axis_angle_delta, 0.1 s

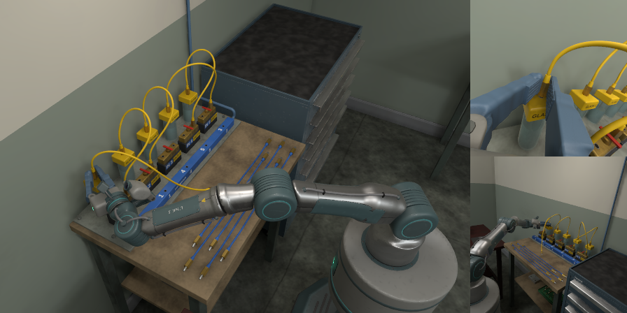R 888 286 157, 88 -47 0, -47 -88 -1, 12. Base. Camera 175 866 1051, 30 -65 -70, -90 -44 3

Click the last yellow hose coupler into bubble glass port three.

position: -0.1 0.1 -2.2; rotation: 0.03 0.96 0.27 2.1; gripper: 0.6
base: 0.0 0.0 0.0
